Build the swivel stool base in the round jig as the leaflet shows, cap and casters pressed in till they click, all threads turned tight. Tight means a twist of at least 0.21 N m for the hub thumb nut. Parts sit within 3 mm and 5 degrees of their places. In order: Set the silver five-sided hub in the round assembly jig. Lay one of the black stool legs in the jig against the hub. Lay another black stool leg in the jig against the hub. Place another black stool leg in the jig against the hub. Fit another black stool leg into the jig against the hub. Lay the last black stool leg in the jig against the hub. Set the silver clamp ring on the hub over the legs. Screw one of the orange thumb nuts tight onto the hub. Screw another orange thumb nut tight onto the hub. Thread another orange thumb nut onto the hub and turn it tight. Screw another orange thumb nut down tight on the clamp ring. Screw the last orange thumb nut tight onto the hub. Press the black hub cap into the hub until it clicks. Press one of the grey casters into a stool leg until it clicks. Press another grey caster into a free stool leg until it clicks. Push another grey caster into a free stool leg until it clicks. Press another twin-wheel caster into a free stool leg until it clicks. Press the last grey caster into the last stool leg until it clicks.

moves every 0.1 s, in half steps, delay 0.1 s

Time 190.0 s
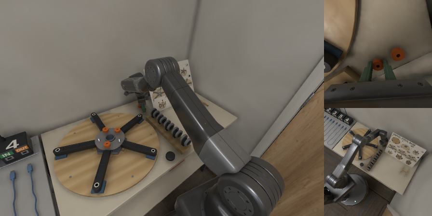C537 R486658451518598503482500598027e508553377

R490444482500468500500
R477430463500448500500
R463430439500432500500
R449438416500422500500
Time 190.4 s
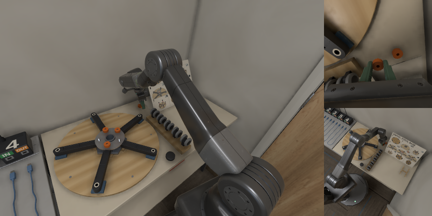C537 R482646446516598508455500589027e507538368

R441450404500418500500
R437460399500418500500
R436472395498418501500
R435478393498416501500
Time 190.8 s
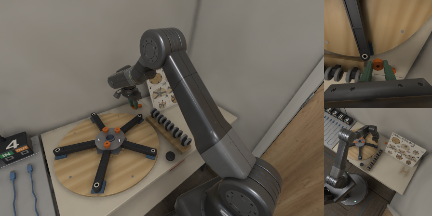C537 R467636422508598517408500539027e505523351

R434484391498416501500
R434488391498416501500
R434492389498418501500
R436496389499418503500
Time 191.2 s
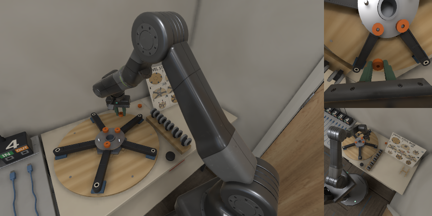C537 R454633401498598518401501484027e502515337

R437502392501418502500
R441506399500424500500
R453512417498436501500
R465516438498452501500
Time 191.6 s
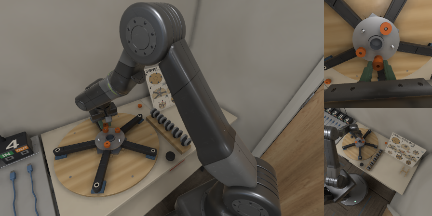C537 R440634379488598514427501432027e498513327

R482522466498472501500
R494522487500486500500
R501514497
hold
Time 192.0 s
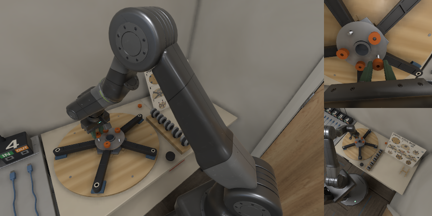C537 R436639372486598510442500419027e495515326

hold
hold
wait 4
R504504499
R504512499
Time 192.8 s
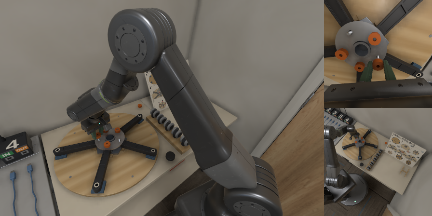C537 R437640372486598511441500419027e495516326

R502516499
R502514499501500502500
R502514499
R504512499500508500500
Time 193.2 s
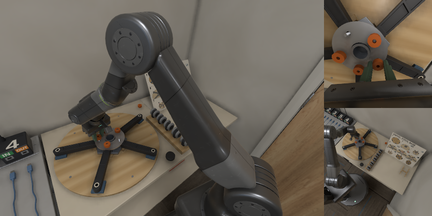C537 R437644372486598511441500419027e494517327

R502506499500544500500
R502502499498584501500
R502502499498604501500
R502502499500608500500
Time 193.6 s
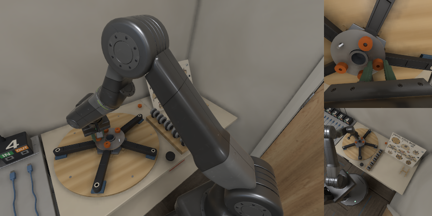C537 R437644372495598517405500469027e491519325

R502502499500610500500
R502502499499612503500
R502502499501612502500
R503502501500610500500
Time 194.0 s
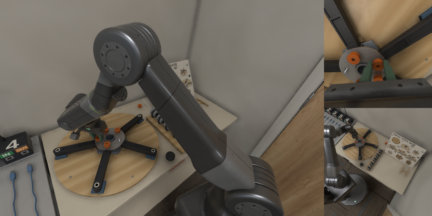C537 R437644372507598517408500539027e488523324

R503502501501610502500
R503502501501612502500
R503502501501612502500
R502502499501612502500
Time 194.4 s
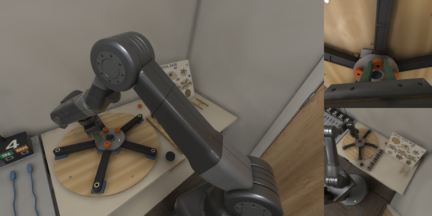C537 R437644372517598504477500597027e485528328

R502502499500612500500
R503502501500610500500
R503502501501610502500
R503502501500612500500
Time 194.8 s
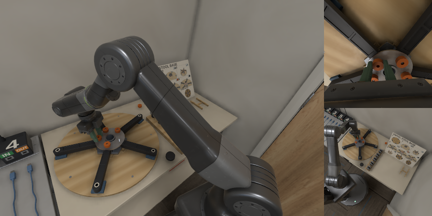C537 R437644372515598490556500583027e486530332

R502502499500612500500
R502502499500612500500
R502502499500612500500
R503502501500610500500
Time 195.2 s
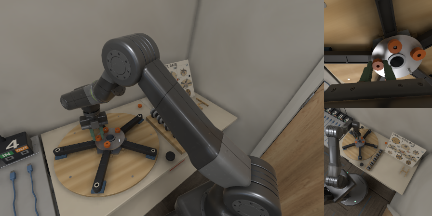C537 R437644372504598482597500525027e489528335

R503502501500610500500
R503502501500612500500
R502502499500612500500
R502502499500612500500
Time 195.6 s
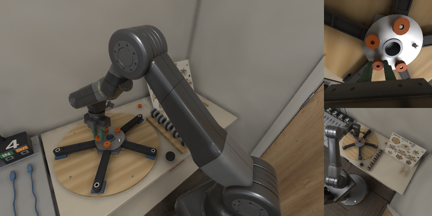C537 R437644372490598485584500446027e493523335

R502502499500612500500
R502502499500610500500
R503502501500610500500
R503502501500606500500
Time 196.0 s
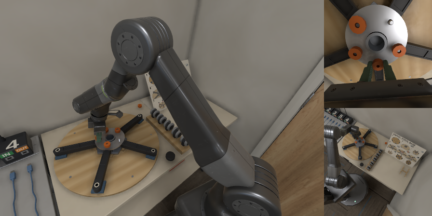C537 R437644372482598499507500400027e494519331

R502502499500570500500
R502502499500528500500
hold
hold
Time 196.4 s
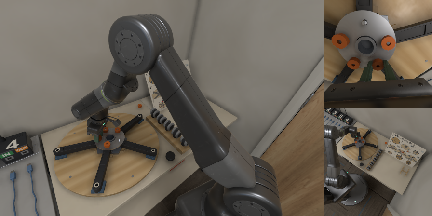C537 R437644372482598503485500401027e494518329

R502498499
hold
hold
hold
R502498499500500500510
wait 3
R504498499500498500500
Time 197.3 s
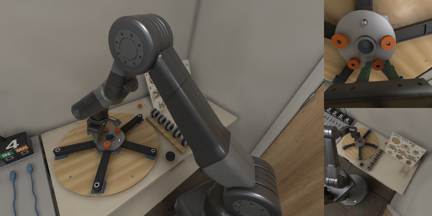C537 R436644372482598503486500401037e494518329

R504500499499468498500
R504502501499424498500
R504502501501398496500
R504500501501390496500
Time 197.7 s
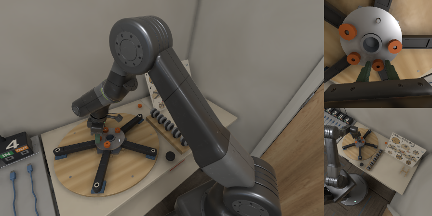C537 R437645372485599495532500405037e494520332

R502498499501386497500
R503498501503386497500
R503498503504386499500
R501498502504386499500
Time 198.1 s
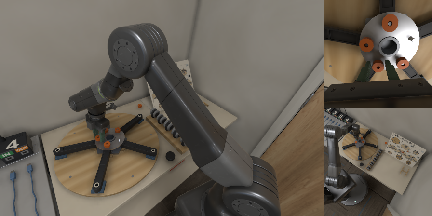C537 R437645373495599488593500463037e491524334

R501498502504386501500
R500498500504386501500
R502498499504388501500
R500500500505388503500
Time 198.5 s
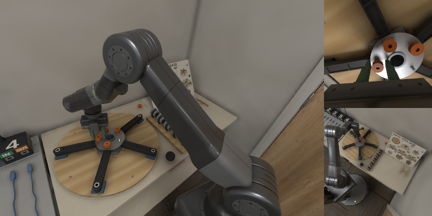C537 R437645373504600491589500545037e489526333

R500498500503386503500
R500498500503386503500
R499498498501386504500
R501498497501386504500
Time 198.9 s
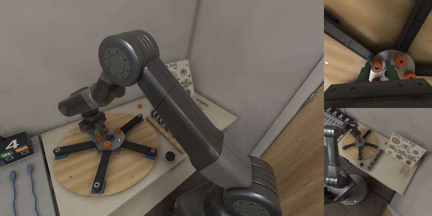C537 R436645373506600499513500599037e488526331

R501498497500388506500
R503498497500388506500
R503498497499386504500
R503498497497386503500
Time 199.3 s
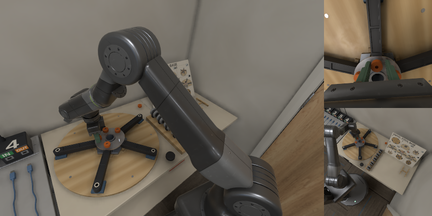C537 R436645373502600502434500575037e489524329

R505498496497386503500
R506498498497388503478
R506498498498416501500
R504498499498462501500
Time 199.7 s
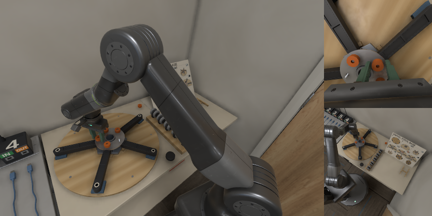C537 R437645372500600500402500518037e490523330

hold
hold
R502498499500530500500
R502498499500576500500
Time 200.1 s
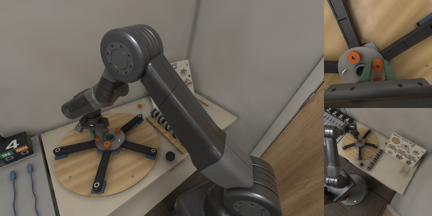C537 R437645372500600500405500531028e490523330

R502498499501606502500
R502498499500616500500
R502498499500616500500
R502498499500616500500
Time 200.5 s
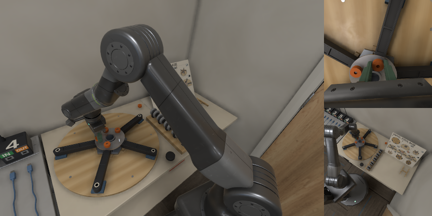C537 R437645372500600500452500588028e490523330

R502498499500616500500
R502498499500616500500
R502498499500614500500
R502498499500614500500
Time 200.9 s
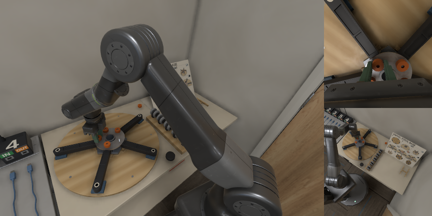C537 R437645372500600500536500593028e490523330

R502498499500616500500
R502498499500616500500
R502498499500616500500
R502498499500616500500
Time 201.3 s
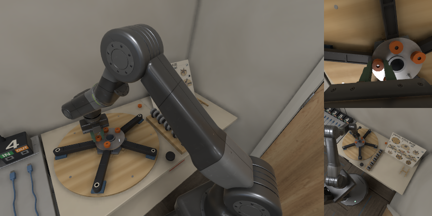C537 R437645372500600500594500533028e490523330

R502498499500616500500
R502498499500616500500
R502498499500616500500
R502498499500616500500
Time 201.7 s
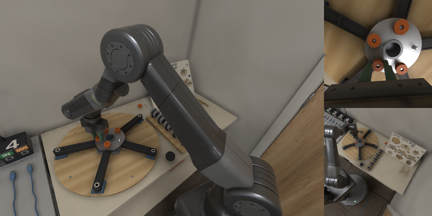C537 R437645372500600500586500449028e490523330

R502498499500616500500
R502498499500616500500
R502498499500614500500
R502498499500614500510
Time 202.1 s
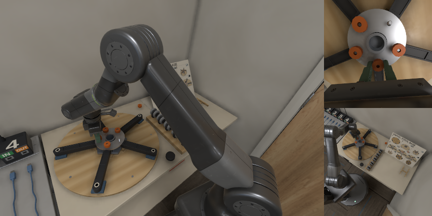C537 R437645372500600500506500400028e490523330

R502498499500586500509
R502498499500540500500
hold
hold
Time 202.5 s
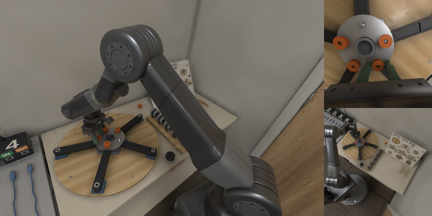C537 R437645372500600500477500403037e490523330

R504498499500470500500
R504498499500424500500
R502498499500394500500
R502498499500386500500
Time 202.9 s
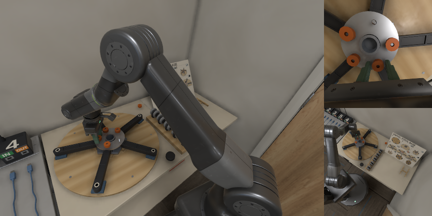C537 R437645372500600500535500406037e490523330

R502498499498386501500
R502498499498386501500
R502498499500388500500
R502498499501388502500
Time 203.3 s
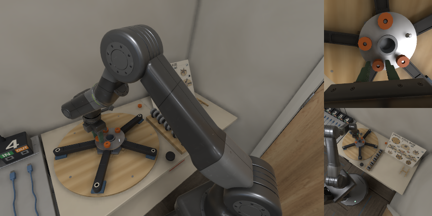C537 R437645372500600500589500455037e490523330

R504498499501386502500
R504498499500386500500
R502498499500386500500
R502498499500386500500
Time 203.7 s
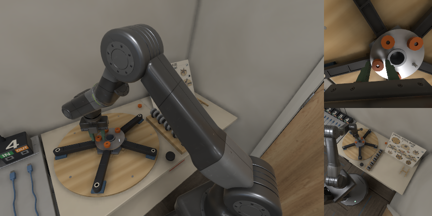C537 R437645372500600500592500538037e490523330

R502498499500386500500
R502498499500386500500
R502498499500386500500
R502498499500386500500
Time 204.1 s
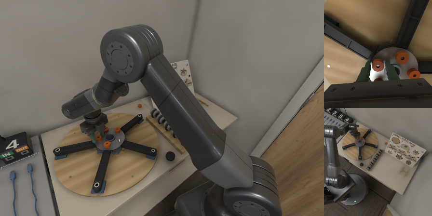C537 R437645372500600499531500595037e490523330

R502498499501388502500
R502498499501388502500
R504498499502386499500
R504498499502386499500
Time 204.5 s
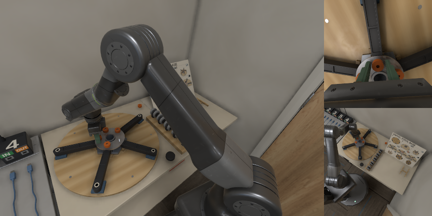C537 R437645372500600500440500580037e490523330

R502498499500386500500
R502498499500386500478
R502498499500416500500
R502498499500462500500
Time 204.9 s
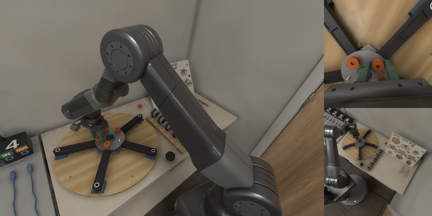C537 R437645372500600500403500526035e490523330

hold
R502498499
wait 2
R502498499500548500500
R502498499500596500500
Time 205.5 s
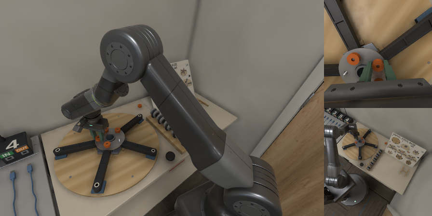C537 R437645372500600500403500526028e490523330

R502498499501612502500
R502498499501612502500
R502498499500614500500
R502498499500614500500
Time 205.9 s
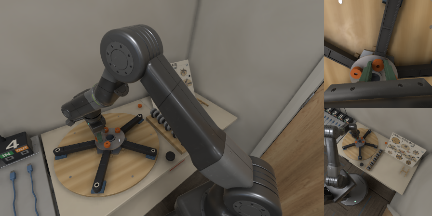C537 R437645372500600500455500589028e490523330

R502498499500614500500
R502498499500614500500
R502498499500614500500
R502498499500614500500
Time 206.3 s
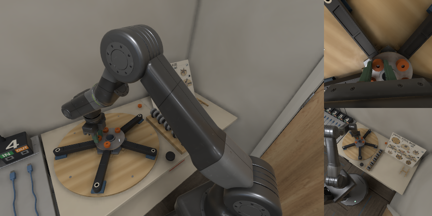C537 R437645372500600500538500592028e490523330

R502498499500614500500
R502498499500614500500
R502498499500614500500
R502498499500614500500
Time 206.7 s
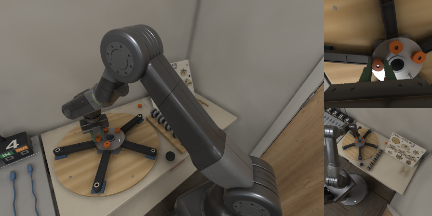C537 R437645372500600500595500532028e490523330

R502498499500614500500
R502498499500614500500
R502498499500614500500
R502498499500614500500
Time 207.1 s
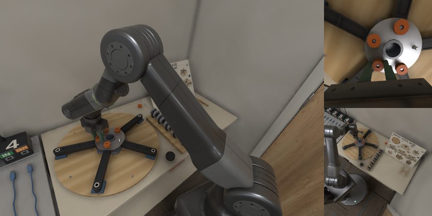C537 R437646372500600500586500449028e490523330

R502498499500614500500
R502498499500612500500
R502498499500612500500
R502498499500606500510
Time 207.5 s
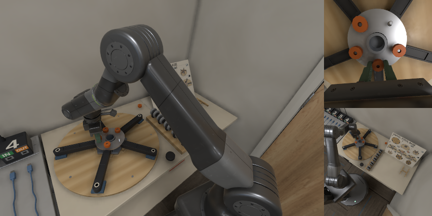C537 R437646372500600500518500402028e490523330

R502498499500568500509
hold
hold
R504498499500492500500
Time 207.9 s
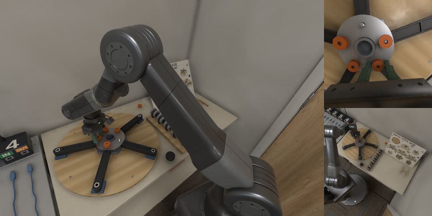C537 R437646372500600500478500403038e490523330

R504498499500454500500
R502498499500412500500
R502498499500392500500
R502498499500388500500
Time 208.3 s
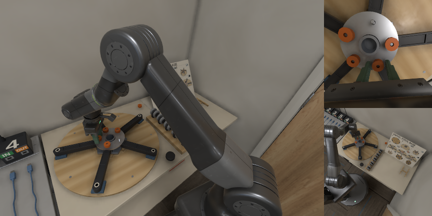C537 R437646372500600500522500402037e490523330

R502498499500386500500
R502498499500388500500
R504498499500388500500
R504498499500388500500
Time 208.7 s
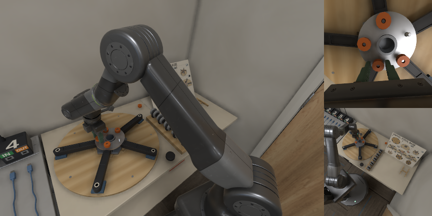C537 R437646372500600500592500461037e490523330

R502498499500388500500
R502498499500388500500
R502498499500388500500
R502498499500388500500
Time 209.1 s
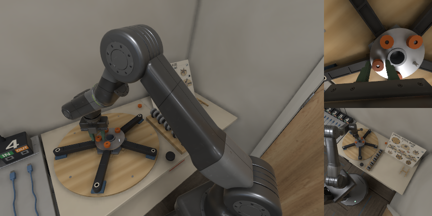C537 R437646372500600500590500543037e490523330

R502498499500388500500
R502498499500388500500
R502498499500388500500
R502498499500388500500
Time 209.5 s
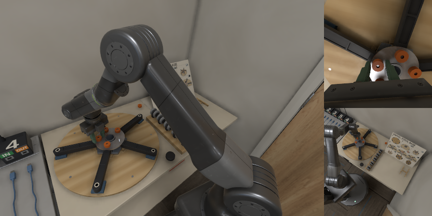C537 R437646372500600500527500596037e490523330

R504498499500388500500
R504498499500388500500
R502498499500388500500
R502498499501388502500
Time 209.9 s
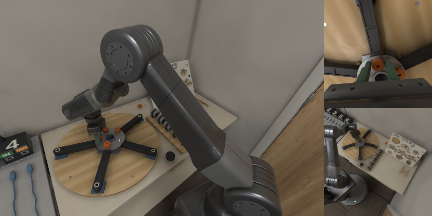C537 R437646372500600500455500589037e490523330

R502498499501388502500
R502498499500388500500
R502498499500388500500
R502498499500388500500
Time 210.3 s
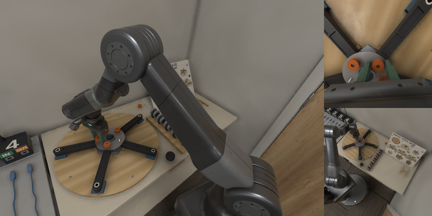C537 R437646372500600500403500526037e490523330

R502498499501388502500
R502498499501394502478
R502498499500434500500
hold
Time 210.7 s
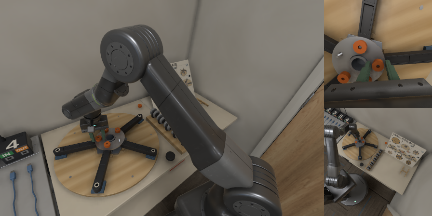C537 R437646372500600500415500448029e490523330

R504498499500496500500
hold
hold
R504498499500550500500
